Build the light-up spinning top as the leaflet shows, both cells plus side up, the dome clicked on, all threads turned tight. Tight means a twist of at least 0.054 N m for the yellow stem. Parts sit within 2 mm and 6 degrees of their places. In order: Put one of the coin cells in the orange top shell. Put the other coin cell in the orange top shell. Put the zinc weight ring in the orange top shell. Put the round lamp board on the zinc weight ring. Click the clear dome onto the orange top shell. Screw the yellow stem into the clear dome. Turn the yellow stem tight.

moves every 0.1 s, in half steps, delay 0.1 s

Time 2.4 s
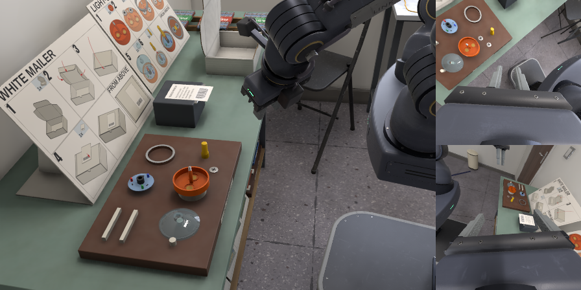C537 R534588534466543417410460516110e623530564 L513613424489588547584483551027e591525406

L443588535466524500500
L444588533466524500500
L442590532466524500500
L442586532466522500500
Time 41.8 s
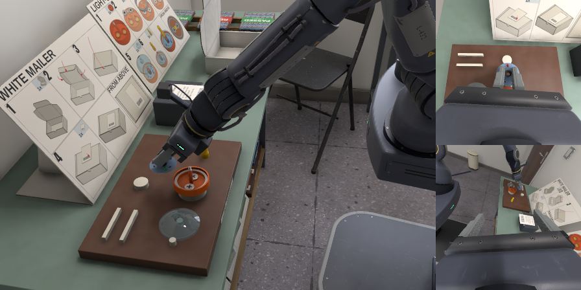C537 R535588534466543417410460516110e623530564 L463639426437575519528500596015e553538405

L562484490501498498500
L540518493
L518536497
L507528498
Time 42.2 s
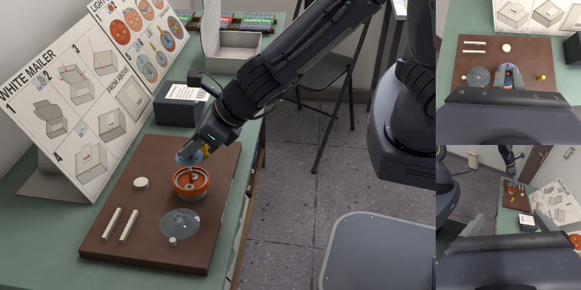C537 R534588534466543417410460516110e623530564 L476636424437576518527499596015e563534401

L502514499
hold
hold
hold
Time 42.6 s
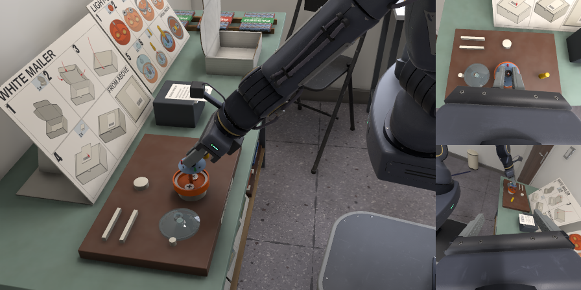C537 R534588534466543417410460516110e623530564 L476639424437576518527499596015e562535399

hold
L500500500499500502500
L498500501498500501500
L495504503
L495504503
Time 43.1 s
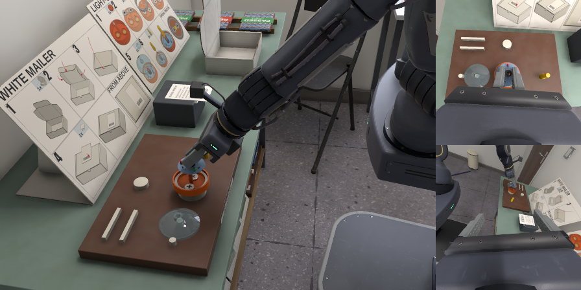C537 R534588534466543417410460516110e623530564 L475639424437576518527501596015e561536399

L498508499
L501510498
L501510498
L502510501
